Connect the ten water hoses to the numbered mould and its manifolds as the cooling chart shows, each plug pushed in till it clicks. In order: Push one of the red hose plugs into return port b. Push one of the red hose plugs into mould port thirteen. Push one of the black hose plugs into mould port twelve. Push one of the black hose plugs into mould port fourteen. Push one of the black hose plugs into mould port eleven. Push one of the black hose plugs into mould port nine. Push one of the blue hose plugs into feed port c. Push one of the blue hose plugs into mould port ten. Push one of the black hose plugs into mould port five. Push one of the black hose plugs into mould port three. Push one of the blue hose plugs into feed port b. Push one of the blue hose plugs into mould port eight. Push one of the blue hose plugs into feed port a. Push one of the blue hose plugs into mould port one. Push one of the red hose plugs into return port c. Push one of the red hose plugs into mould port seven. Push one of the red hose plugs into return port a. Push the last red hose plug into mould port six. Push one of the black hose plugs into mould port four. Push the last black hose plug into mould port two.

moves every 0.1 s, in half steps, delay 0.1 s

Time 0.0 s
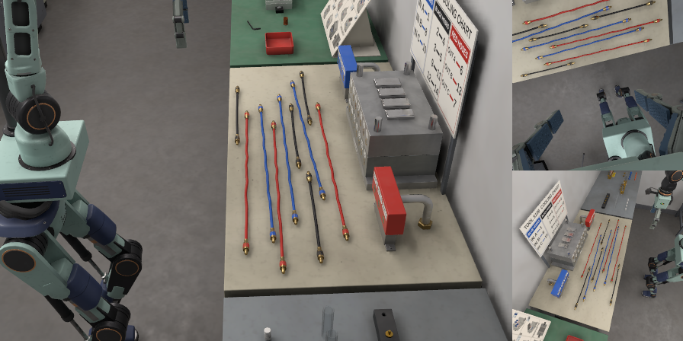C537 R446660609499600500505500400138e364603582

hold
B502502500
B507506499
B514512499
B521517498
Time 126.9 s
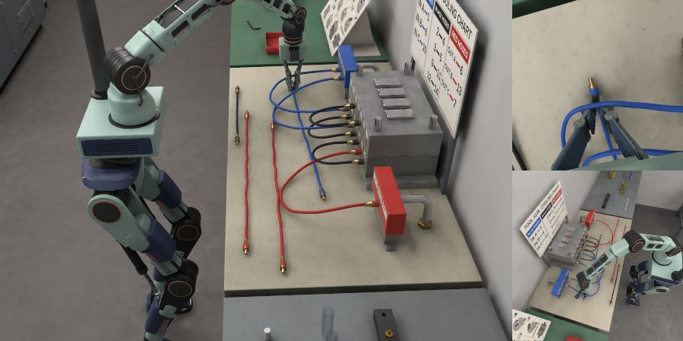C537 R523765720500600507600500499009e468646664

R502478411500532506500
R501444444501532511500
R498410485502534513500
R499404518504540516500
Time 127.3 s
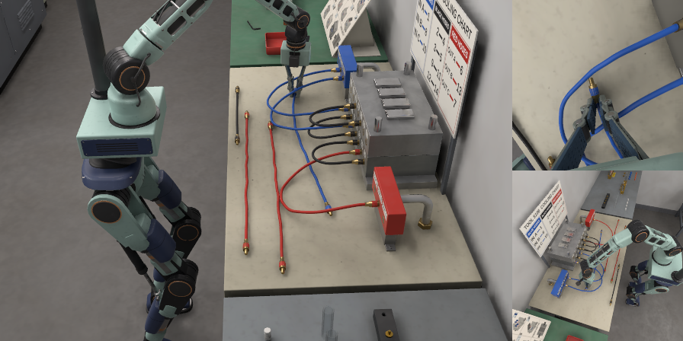C537 R524756706497600509597505475009e466637656

R501418538507548517500
R502450555511552518500
R501476565513556519500
R500492569514558517500
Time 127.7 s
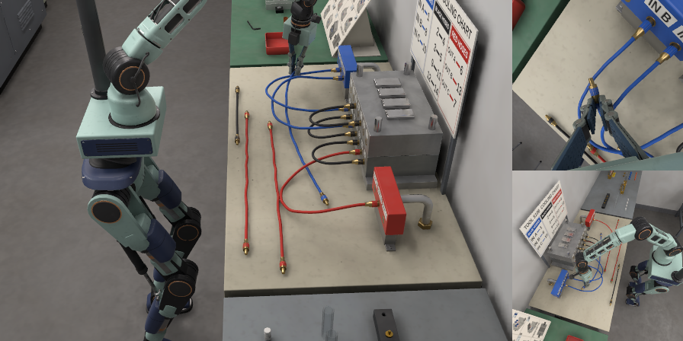C537 R523741713489598515583517447009e465637656

R502492570517558514500
R510492564518556510500
R522494557517558507500
R542498548515558505500
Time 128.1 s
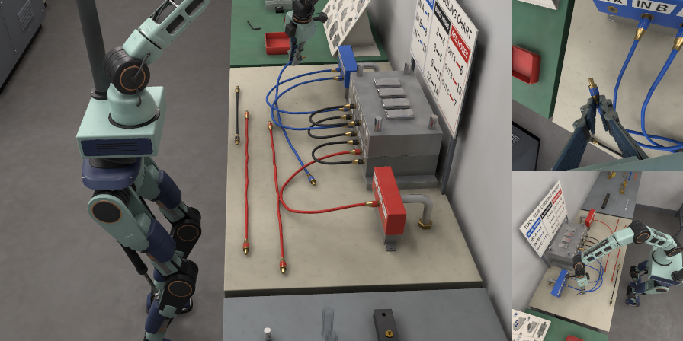C537 R525739730490594533545534417009e466640660

R557502539512556502500
R573514527508550500500
R579524516504540499500
R567530508502526499500
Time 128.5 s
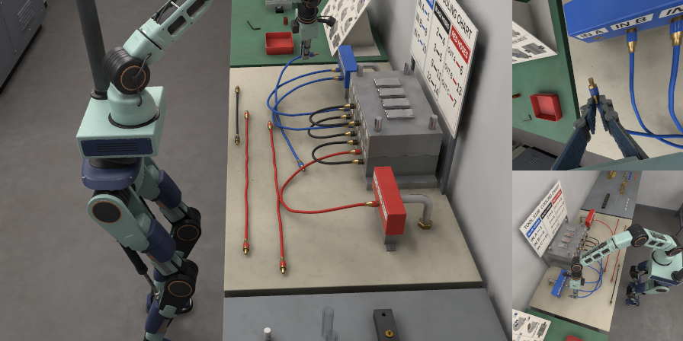C537 R538741738502591541509540409009e469648664

R546526501501514498500
R524514497
R507504498
hold
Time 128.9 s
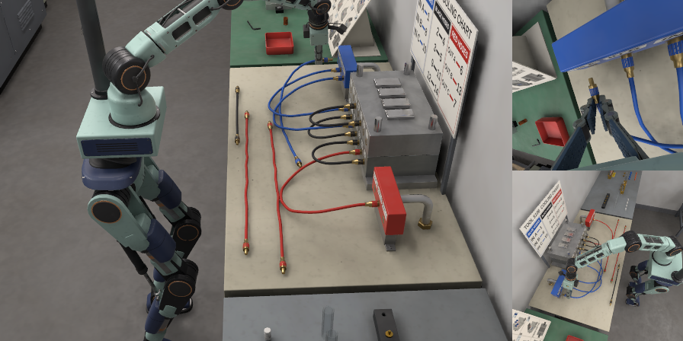C537 R547746738506591541500541409009e472654665

hold
R511504493
R521508486
R521508486500498500500
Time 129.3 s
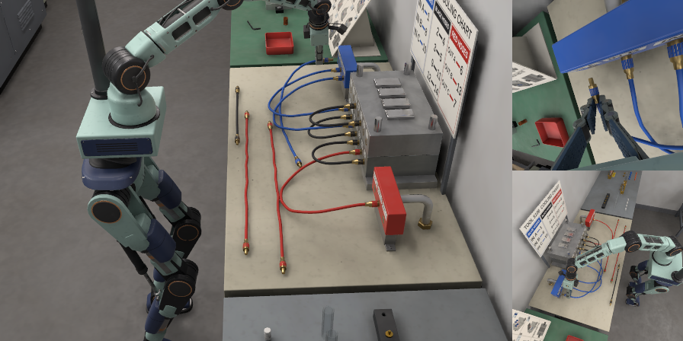C537 R548746737507591541501541409009e473656665

R517504493
R517500499
R517500499
R519500500
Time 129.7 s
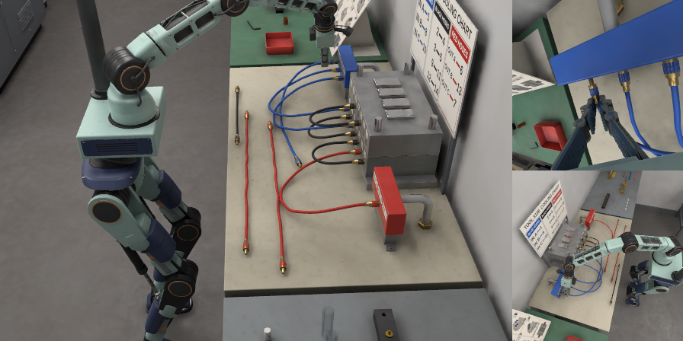C537 R552747736506591541502541409009e475660665

R523498501501502498500
R527496500
R529496501499502496500
R537496501
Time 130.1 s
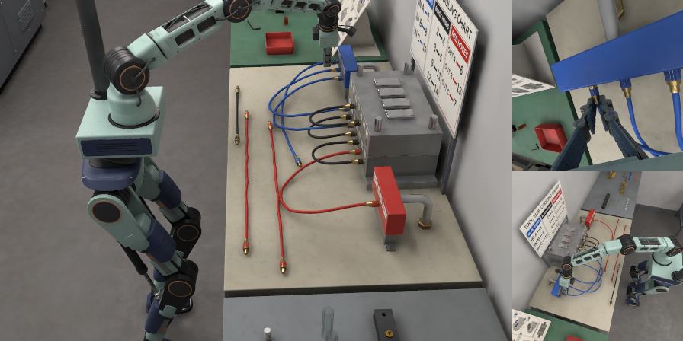C537 R554747736505591540501540408009e477665665

R542494500502502492500
R535494500
R532496499
R516498501
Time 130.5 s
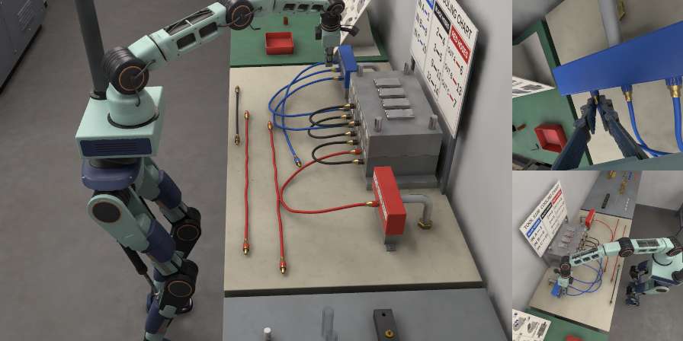C537 R555747736503592540501540408009e478669665

R500498500502502494500
R496498499
hold
hold
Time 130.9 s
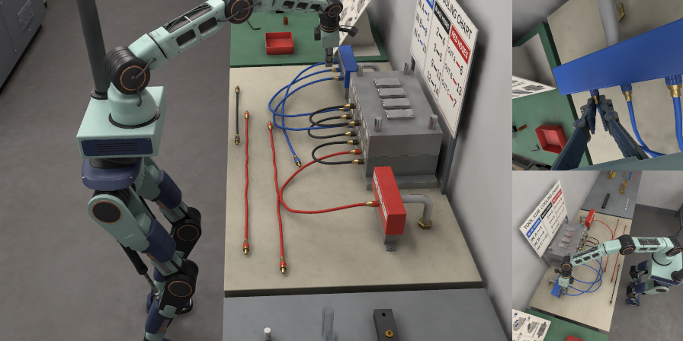C537 R555747736506591541501541409009e477663665

R500498500498500499514
hold
R502496501
R500492500500502500500
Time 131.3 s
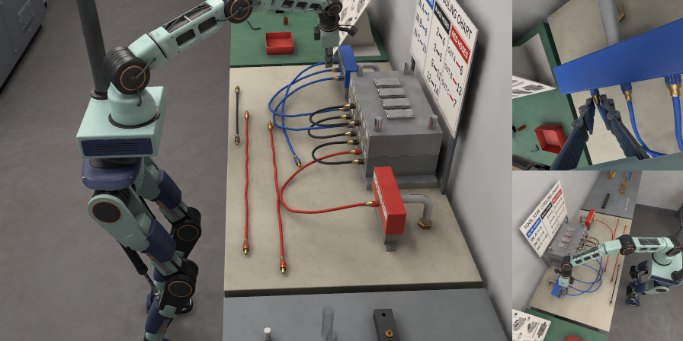C537 R555747736506591540501540408024e476664665

R498468493500508500500
R493442481500516500500
R482440449500528500500
R471456416498536499500
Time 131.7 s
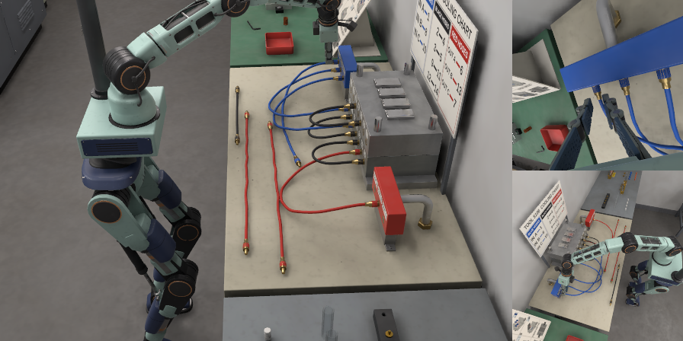C537 R554738733510591539493540409023e471650662

R465474395493536502500e439400475
R464490386488536505500
R463498388486536506500
R461500388485536508500
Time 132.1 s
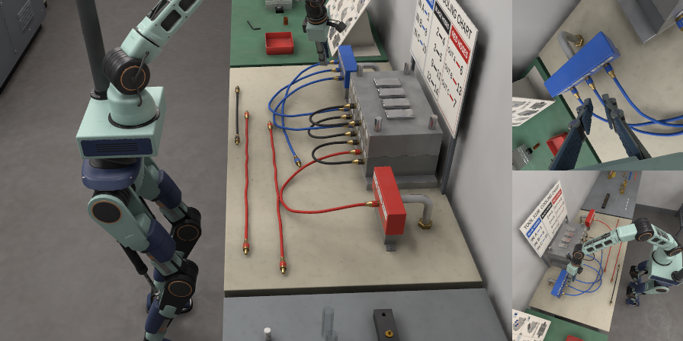C537 R548734713518593532470537412023e461634657

R461498388484536510500
R463500388482536511500
R465500389481536513500
R465500389483536516500
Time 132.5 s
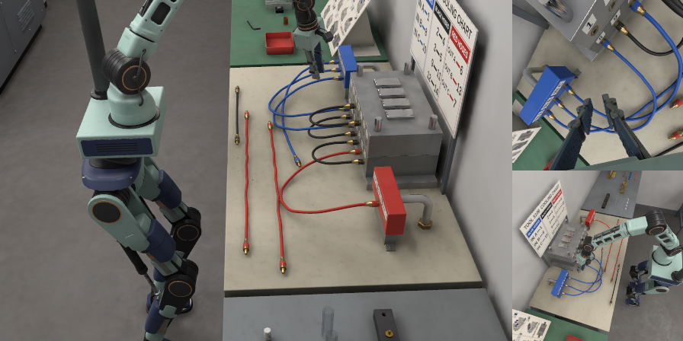C537 R539733685520597514442523422023e450623654

R466500387485536516500
R466500387485536516500
R464500386487536515500
R464500386490536514500
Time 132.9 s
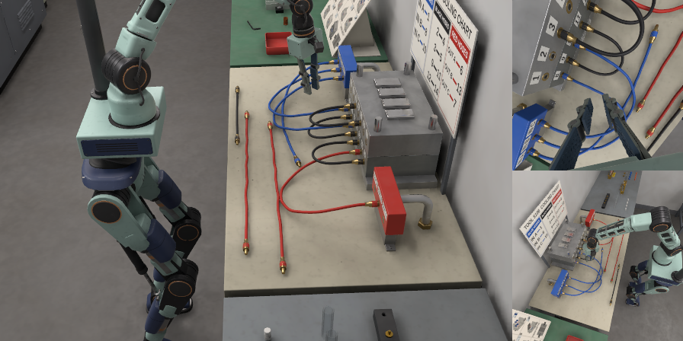C537 R532733660511599500421509439023e448620651

R464500384493536510500
R466500387495536509500
R465500389496534505500
R467506396499532504500
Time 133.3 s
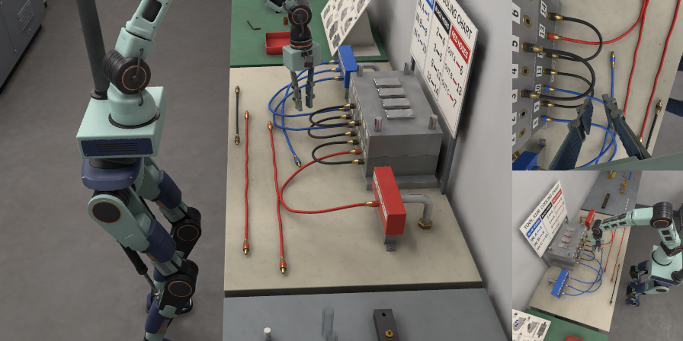C537 R526733638504600494408501460023e448618647

R474520421499526502500
R484532449498516499500
R492524477
hold
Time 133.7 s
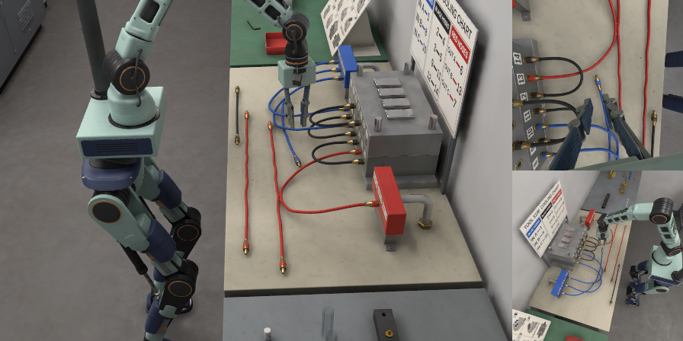C537 R521737619502600493402500479023e449618642

R500500500499500502500
hold
hold
R498526506501500498500
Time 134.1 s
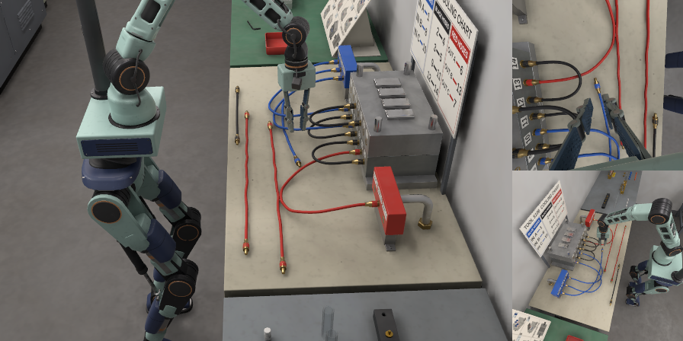C537 R521737619501600493402499479024e450618642

R495556511
R495574511
R497580510
R499578504
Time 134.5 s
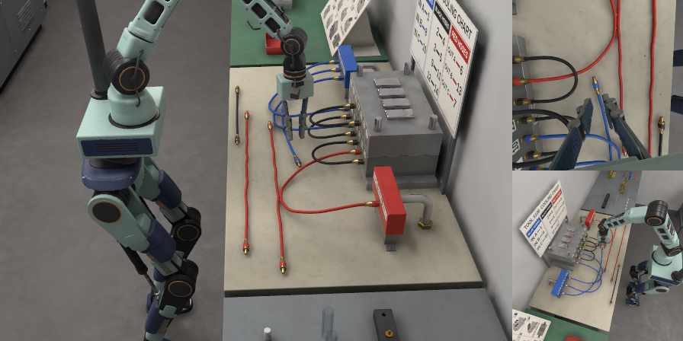C537 R520750621501600493402500479023e456623644

R499570502
R499550502e527526508
R500534500
R499518502
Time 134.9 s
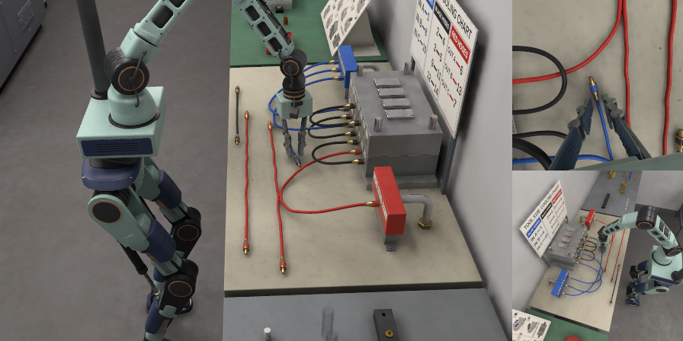C537 R519763621501600493402500479023e462628645

hold
hold
R500500500500500500477
hold
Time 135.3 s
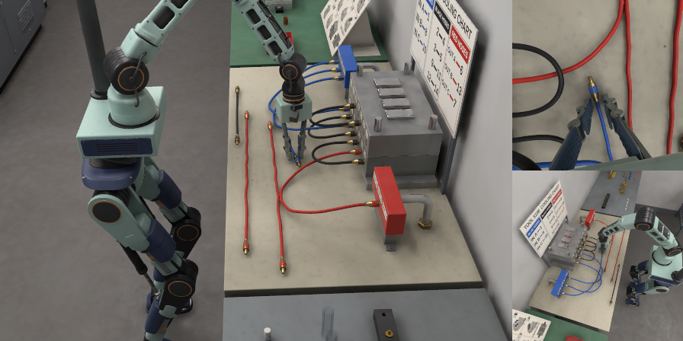C537 R519765622501600493402500479023e463629645

hold
hold
hold
hold
